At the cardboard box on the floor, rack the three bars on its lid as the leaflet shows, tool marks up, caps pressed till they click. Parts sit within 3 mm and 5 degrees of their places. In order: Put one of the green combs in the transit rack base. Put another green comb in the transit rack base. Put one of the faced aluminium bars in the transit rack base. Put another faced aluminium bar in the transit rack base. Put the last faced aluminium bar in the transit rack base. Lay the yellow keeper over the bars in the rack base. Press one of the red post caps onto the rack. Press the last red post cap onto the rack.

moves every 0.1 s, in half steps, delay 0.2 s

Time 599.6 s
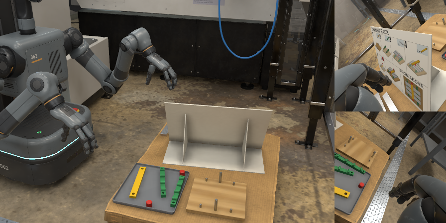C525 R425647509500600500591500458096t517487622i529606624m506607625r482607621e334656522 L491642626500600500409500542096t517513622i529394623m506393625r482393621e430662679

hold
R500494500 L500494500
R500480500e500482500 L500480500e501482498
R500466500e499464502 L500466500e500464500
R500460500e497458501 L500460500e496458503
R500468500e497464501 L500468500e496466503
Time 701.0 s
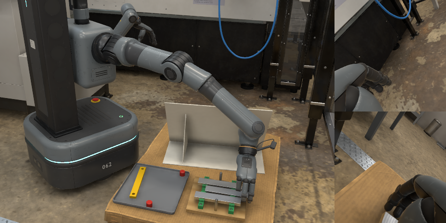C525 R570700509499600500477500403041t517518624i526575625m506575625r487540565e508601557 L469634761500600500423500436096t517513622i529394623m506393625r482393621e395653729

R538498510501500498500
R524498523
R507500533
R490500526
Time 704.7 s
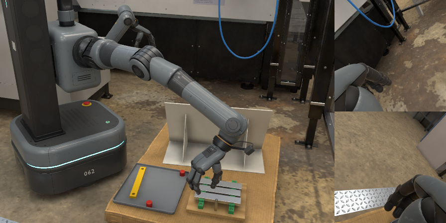C525 R527677486500600500408500461040t517519624i526575625m506574625r487540567e480588531 L467633743500600500417500444096t517513622i529394623m506393625r482393621e391653718

R500500500500500500500 B498500501
B497500498
B496500496
B495500495
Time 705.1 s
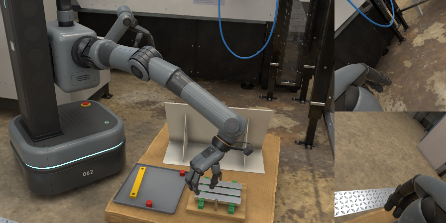C525 R528677487500600500408500461040t517519624i526575625m506574625r487540567e480588531 L466634743500600500417500444096t517513622i529394623m506393625r482393621e389653717

B494500494
B494500494
B493500494
B492500494
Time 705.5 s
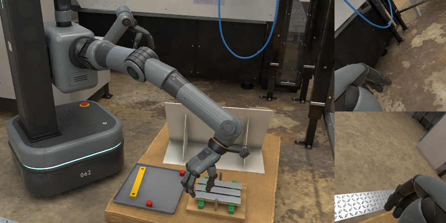C525 R524677483500600500407500462040t517519624i526575625m506574625r487540567e477588529 L466634740500600500417500445096t517513622i529394623m506393625r482393621e389653716

B492500493
B491500493
B491500493
B490500493
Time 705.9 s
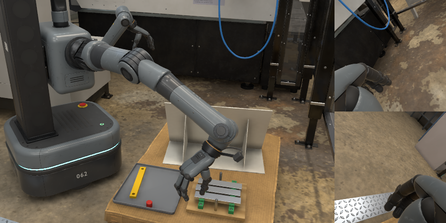C525 R518677478500600500407500464040t517519624i526575625m506574625r487540567e472588525 L465634737500600500416500446096t517513622i529394623m506393625r482393621e388653714

B490500492
B490500492
B489500492
B489500492
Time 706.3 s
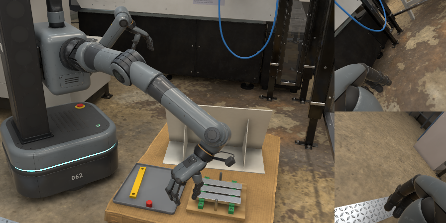C525 R511677473500600500406500466040t517519624i526575625m506574625r487540567e466588520 L464634732500600500414500448096t517513622i529394623m506393625r482393621e386653711

B489500491
B490500491
B490500492
B490500493
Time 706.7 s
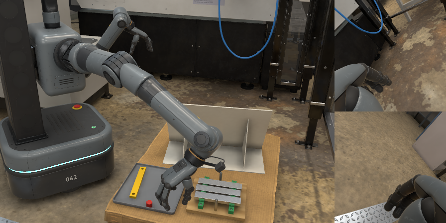C525 R503677467500600500405500469040t517519624i526575625m506574625r487540567e460588516 L463634727500600500413500451096t517513622i529394623m506393625r482393621e385653709

B490500493
B490500493
B491500493
B491500493
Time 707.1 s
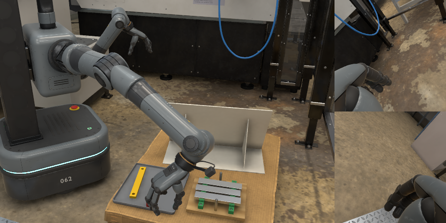C525 R496677462500600500404500471040t517519624i526575625m506574625r487540567e454588512 L462634723500600500412500452096t517513622i529394623m506393625r482393621e383653706

B492500494
B493500495
B494500495
B494500495
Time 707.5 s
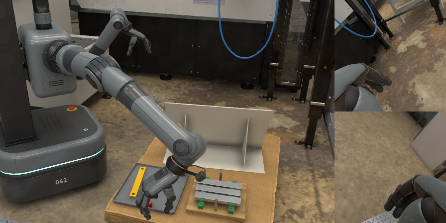C525 R490677458500600500404500472040t517519624i526575625m506574625r487540567e449588508 L461634720500600500411500454096t517513622i529394623m506393625r482393621e382653704

B495500496
B496500497
B497500498
B498500499
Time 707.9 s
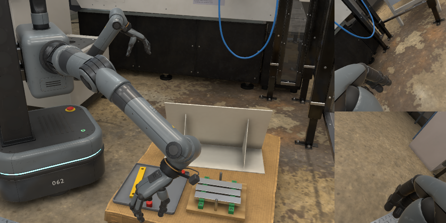C525 R487677455500600500404500474040t517519624i526575625m506574625r487540567e446588506 L460634718500600500411500455096t517513622i529394623m506393625r482393621e381653703

hold
hold
hold
hold
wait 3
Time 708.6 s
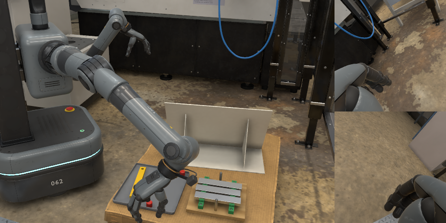C525 R486677455500600500403500474040t517519624i526575625m506574625r487540567e445588506 L460634717500600500410500455096t517513622i529394623m506393625r482393621e381653703

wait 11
R500498500 L500498500
R500488500e500488500 L500488500e500488500
R500472500e500472500 L500472500e500472500
R500458500e500460500 L500458500e502460501
R500448500e497454498 L500450500e505454503
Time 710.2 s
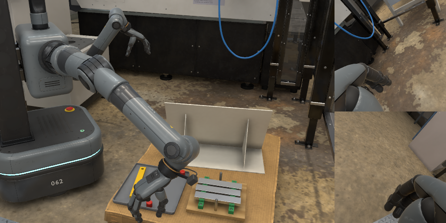C525 R486675455500600500403500474040t517519624i526575625m506574625r487540567e445585506 L460632717500600500411500455096t517513622i529394623m506393625r482393621e381650703

R500450500e498454499 L500452500e503456502
R499458502e500458500 L499458502e500458500
R501462503e500460500 L499460502e500460500
R500462500e500462500 L500460500e500462500
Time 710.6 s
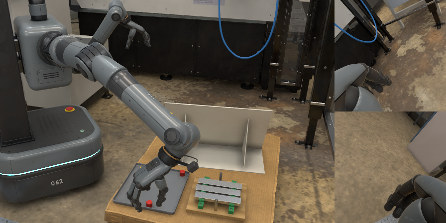C525 R486664455500600499403500474040t517519624i526575625m506574625r487540567e445575506 L460621717500600500410500455096t517513622i529394623m506393625r482393621e382640703

R500464500e502464501 L500464500e498462499
R500474500e503468502 L500474500e491468495
R500488500
hold
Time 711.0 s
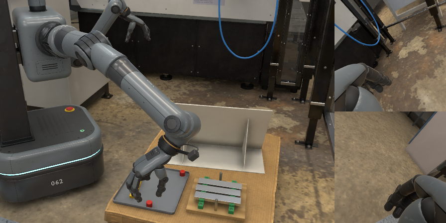C525 R486656455500600500403500474040t517519624i526575625m506574625r487540567e445567506 L460613717500600500411500455096t517513622i529394623m506393625r482393621e381632703

hold
hold
hold
R505516516500510491500t500501500i500499500m500499500
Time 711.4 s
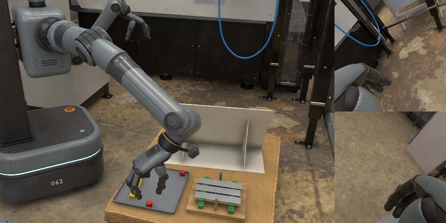C525 R486656455500600500403500474040t517519624i526575625m506574625r487540567e445567506 L460613717500600500411500455096t517513622i529394623m506393625r482393621e381632703

R512536536501520482500
R517552555503530474500
R521562569504540468500
R522566576504546463500
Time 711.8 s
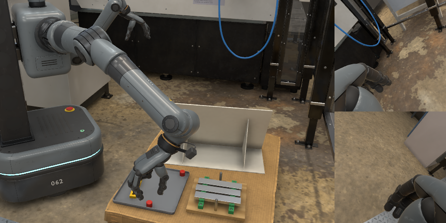C525 R488661460509600500402509484038t517520624i526574625m506574625r487540567e444566505 L460612717500600500411500455096t517513622i529394623m506393625r482393621e381632703

R523564582506550464500
R522558583508552465500
R520554582508552465500
R519548581509552468500
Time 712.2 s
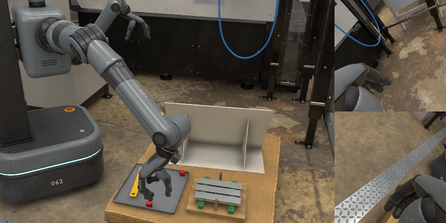C525 R494675478533594495408533520038t517520624i526574625m506574625r487540567e441564504 L460612717500600500411500455096t517513622i529394623m506393625r482393621e381632703

R518544583509554471500
R517538580509554471500
R517532580508556473500
R515524579511556476500
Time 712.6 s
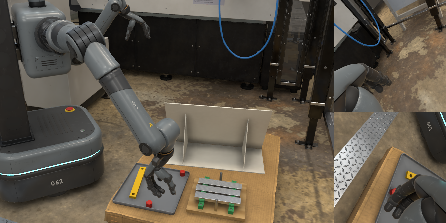C525 R498685495549585483433550555038t517520624i526574625m506574625r487540567e440563503 L460612717500600500411500455096t517513622i529394623m506393625r482393621e381632703

R514516581512556479500
R512508578513558484500
R511504575517560491500
R509502567522558498500
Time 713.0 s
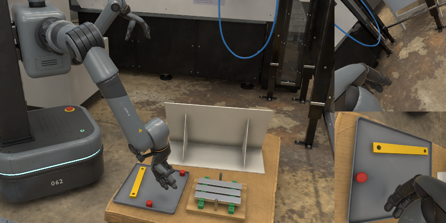C525 R502690512552579467472552580038t517520624i526574625m506574625r487540567e440563503 L460612717500600500411500455096t517513622i529394623m506393625r482393621e381632703

R505502560525554505500
R504502555528552507500
R502504549530552508500
R494506543528552507500
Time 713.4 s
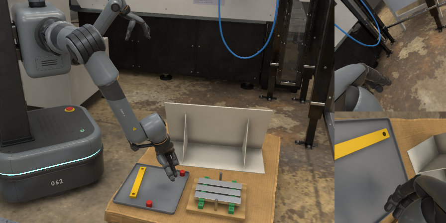C525 R502690526534585461510538592038t517520624i526574625m506574625r487540567e440566502 L460612717500600500411500455096t517513622i529394623m506393625r482393621e381632703

R492506539527554506500
R486506533523556504500
R481504530522556501500
R471502523521558500500
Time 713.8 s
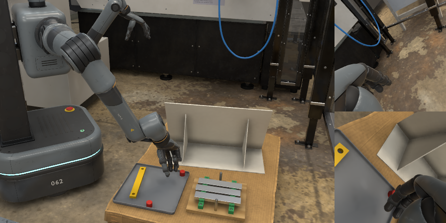C525 R500692535515594470547521586038t517520624i526574625m506574625r487540567e433574498 L460612717500600500411500455096t517513622i529394623m506393625r482393621e381632703

R465500517517558498500
R458496513516558495500
R454494509517558494500e396562485
R448496503516558495500
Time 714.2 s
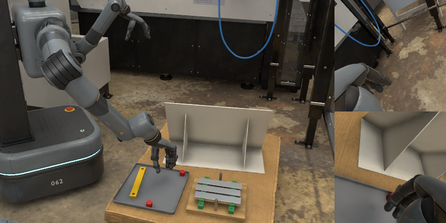C525 R493692540503598480580509559038t517520624i526574625m506574625r487540567e416586493 L460612717500600500411500455096t517513622i529394623m506393625r482393621e381632703

R443500500516558495500
R439504498515558497500
R440508496514556499500e396556531
R450512500510546499500e416544531
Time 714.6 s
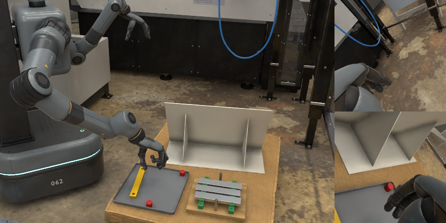C525 R481691540501600492598501518038t517520624i526574625m506574625r487540567e391599494 L460612717500600500410500455096t517513622i529394623m506393625r482393621e381632703

R462514499507534499500e443534528
R479510500504518500500
hold
R499500502
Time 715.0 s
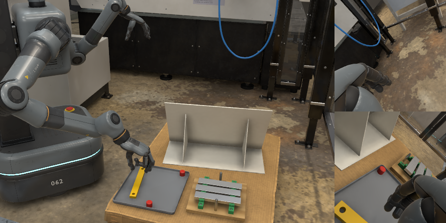C525 R471693539500600500599500487038t517520624i526574625m506574625r487540567e378606500 L460612717500600500410500455096t517513622i529394623m506393625r482393621e381632703

hold
hold
hold
R503514504500502500500
R503530506
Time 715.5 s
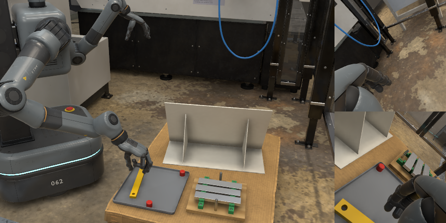C525 R471693540500600500599500486038t517520624i526574625m506574625r487540567e378606500 L460612717500600500411500455096t517513622i529394623m506393625r482393621e381632703

R503542506
R503544504t500502500i500496500m500496500
R499538502500502500500t500505500i499494500m500494500
R499526502i499494500m500494500
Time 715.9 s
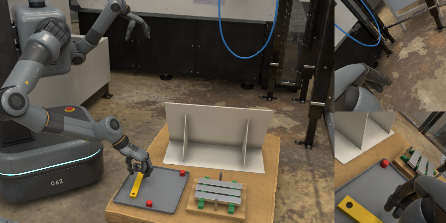C525 R472702541500600500599500485036t517520624i526573625m506573625r487540567e378613503 L460612717500600500411500455096t517513622i529394623m506393625r482393621e381632703

R500512500t500504500i499494500m500494500
Rt500504500i499494500m500494500
Rt500504500i499494500m500494500
Rt500501500i499493499m500499499
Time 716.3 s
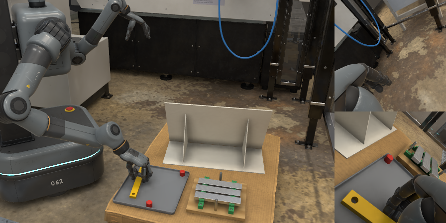C525 R472705541500600500599500484023t517525624i525565625m506565625r487540567e378615505 L460612717500600500411500455096t517513622i529394623m506393625r482393621e381632703

Rt500502499i500497499m500498499
R499502502t501514496i499493498m500493497r500500499
Rt502527491i499488496m500487495r500500497
Rt504534487i499483494m500484493
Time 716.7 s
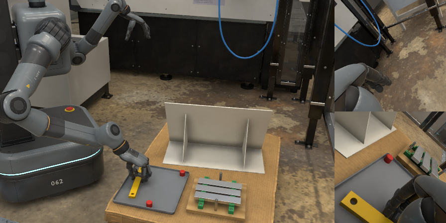C525 R472705541500600500599500484020t517526623i525562625m506562625r487540566e378615505 L460612717500600500411500455096t517513622i529394623m506393625r482393621e381632703

R503498499r500500497
R514482496i499483493m500484492r500500497e516488488
R533466491r500500497e530480480
R560456483r500500497e550480475
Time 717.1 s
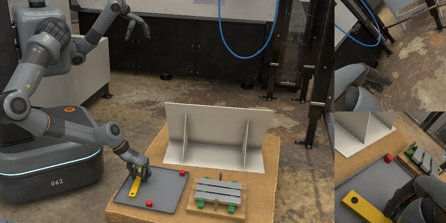C525 R473704541500600500599500484018t517528623i525562625m506562625r487540562e379614504 L460612717500600500410500455096t517513622i529394623m506393625r482393621e381632703

R584456476500502500500e566484475
R597458474t504533487m500485493r500501497e578486479
R602462472498504499500e581488486
R602466472e579490494
